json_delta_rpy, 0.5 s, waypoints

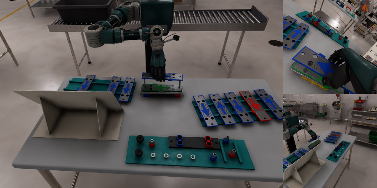R 458 58 134, -1 12 -99, 100 1 0, 50, tips 15 15 124, 21 80 125, 4 80 125, -13 80 121, -27 76 109. Base. Camera 1315 32 751, -75 -8 -66, -8 100 -4

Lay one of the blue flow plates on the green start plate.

{"arm": {"position": {"x": -0.6, "y": 0.3, "z": -8.6}, "rotation": {"roll": 0.7, "pitch": 0.0, "yaw": 1.1}, "grip": 0.37, "thumb": {"thumb_x": 0.8, "thumb_y": 25.1, "thumb_z": -5.0}, "index": {"index_x": -0.3, "index_y": -13.7, "index_z": -1.9}, "middle": {"middle_x": -0.5, "middle_y": -6.9, "middle_z": -0.9}, "ring": {"ring_x": 0.3, "ring_y": -3.0, "ring_z": 0.1}, "little": {"little_x": 0.1, "little_y": -0.1, "little_z": 0.0}}, "base": {"forward": 0.1, "left": 0.0, "turn_left": 0.0}}
